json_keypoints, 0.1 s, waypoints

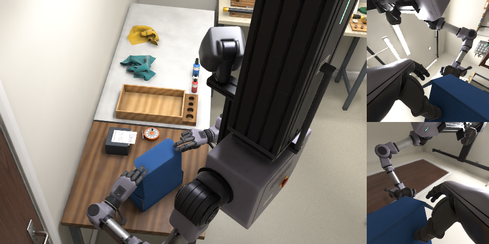R 393 -133 235, 49 80 -34, -17 47 87, 80, tips 15 -1 124, 25 94 126, 5 94 125, -11 40 66, -27 38 59. L 417 87 236, 31 -89 -34, 26 42 -87, 80, tips 15 1 124, 25 -94 125, 5 -94 125, -11 -40 66, -27 -38 59. Base. Camera -256 712 1562, 41 -54 -73, -76 -65 6
{"right": {"points": [334.0, -229.2, 276.4, 401.2, -156.6, 191.9, 384.3, -109.3, 278.8], "thumb": [14.7, -1.2, 123.9], "index": [24.8, 94.2, 125.6], "middle": [5.0, 94.2, 125.1], "ring": [-11.3, 40.0, 65.9], "little": [-27.1, 37.6, 59.1]}, "left": {"points": [379.9, 193.5, 276.9, 429.9, 107.8, 192.9, 403.4, 65.7, 279.4], "thumb": [14.6, 1.0, 124.0], "index": [24.8, -93.6, 125.1], "middle": [5.0, -94.1, 125.1], "ring": [-11.3, -40.2, 66.1], "little": [-27.1, -37.7, 59.0]}, "base": [0.0, 0.0, 0.000]}

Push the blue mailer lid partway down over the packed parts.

{"right": {"points": [348.3, -214.1, 273.8, 414.4, -141.7, 188.4, 398.5, -94.3, 274.5], "thumb": [15.7, -0.2, 124.9], "index": [24.8, 94.4, 125.6], "middle": [5.0, 94.3, 125.1], "ring": [-11.3, 40.1, 66.0], "little": [-27.5, 38.3, 58.7]}, "left": {"points": [390.8, 175.7, 273.6, 439.9, 90.8, 188.5, 414.3, 48.0, 274.2], "thumb": [14.6, -0.2, 124.1], "index": [24.7, -93.7, 125.1], "middle": [5.0, -94.3, 125.1], "ring": [-11.5, -40.2, 65.4], "little": [-27.2, -37.9, 58.6]}, "base": [0.0, 0.5, -0.001]}
